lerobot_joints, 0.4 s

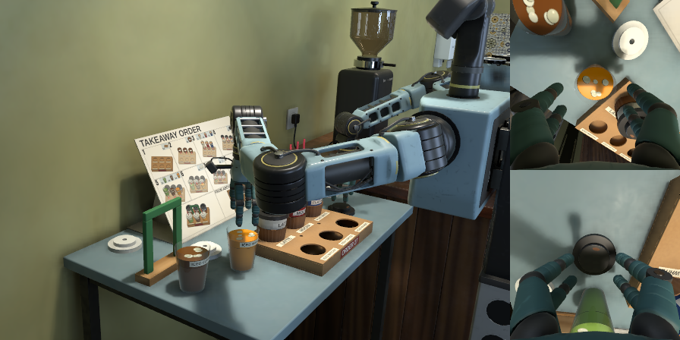R joints 104 61 -121 117 -93 70 134, 414 -252 61, 0 -1 -100, -17 98 -1, 56, tips 18 -36 131, 19 36 131, -19 36 131, -19 -36 131. L joints 72 56 -69 109 -97 99 3, 456 238 146, 0 0 -100, 68 -74 0, 87, tips 18 52 131, 19 -51 131, -19 -51 131, -19 51 131. Torso joints 699. Base. Camera -187 1204 612, 51 -81 -30, -84 -55 4
{"right_j1.pos": 103.7, "right_j2.pos": 61.4, "right_j3.pos": -121.5, "right_j4.pos": 116.8, "right_j5.pos": -93.3, "right_j6.pos": 70.0, "right_j7.pos": 134.2, "right_grip.pos": 50, "right_thumb_x.pos": 18.3, "right_thumb_y.pos": -36.2, "right_thumb_z.pos": 130.7, "right_index_x.pos": 18.6, "right_index_y.pos": 35.8, "right_index_z.pos": 130.6, "right_middle_x.pos": -18.6, "right_middle_y.pos": 35.9, "right_middle_z.pos": 131.4, "right_ring_x.pos": -18.6, "right_ring_y.pos": -35.5, "right_ring_z.pos": 130.5, "left_j1.pos": 71.9, "left_j2.pos": 56.4, "left_j3.pos": -68.6, "left_j4.pos": 108.7, "left_j5.pos": -97.4, "left_j6.pos": 99.0, "left_j7.pos": 2.5, "left_grip.pos": 78, "left_thumb_x.pos": 18.3, "left_thumb_y.pos": 51.9, "left_thumb_z.pos": 131.3, "left_index_x.pos": 18.6, "left_index_y.pos": -51.4, "left_index_z.pos": 131.1, "left_middle_x.pos": -18.6, "left_middle_y.pos": -51.4, "left_middle_z.pos": 131.1, "left_ring_x.pos": -18.6, "left_ring_y.pos": 51.4, "left_ring_z.pos": 131.0, "t1.pos": 699.3, "forward.pos": 0.0, "left.pos": 0.0, "turn_left.pos": 0.0}

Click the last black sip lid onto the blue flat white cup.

{"right_j1.pos": 98.7, "right_j2.pos": 59.6, "right_j3.pos": -123.1, "right_j4.pos": 114.5, "right_j5.pos": -97.4, "right_j6.pos": 65.0, "right_j7.pos": 135.4, "right_grip.pos": 50, "right_thumb_x.pos": 18.2, "right_thumb_y.pos": -36.2, "right_thumb_z.pos": 130.7, "right_index_x.pos": 18.6, "right_index_y.pos": 35.6, "right_index_z.pos": 130.6, "right_middle_x.pos": -18.6, "right_middle_y.pos": 35.8, "right_middle_z.pos": 131.5, "right_ring_x.pos": -18.6, "right_ring_y.pos": -35.9, "right_ring_z.pos": 130.5, "left_j1.pos": 71.9, "left_j2.pos": 56.4, "left_j3.pos": -68.6, "left_j4.pos": 108.7, "left_j5.pos": -97.4, "left_j6.pos": 99.0, "left_j7.pos": 2.5, "left_grip.pos": 78, "left_thumb_x.pos": 18.2, "left_thumb_y.pos": 51.9, "left_thumb_z.pos": 131.3, "left_index_x.pos": 18.6, "left_index_y.pos": -52.5, "left_index_z.pos": 131.0, "left_middle_x.pos": -18.6, "left_middle_y.pos": -51.3, "left_middle_z.pos": 131.1, "left_ring_x.pos": -18.6, "left_ring_y.pos": 52.4, "left_ring_z.pos": 130.8, "t1.pos": 699.3, "forward.pos": -0.1, "left.pos": 0.0, "turn_left.pos": 0.0}
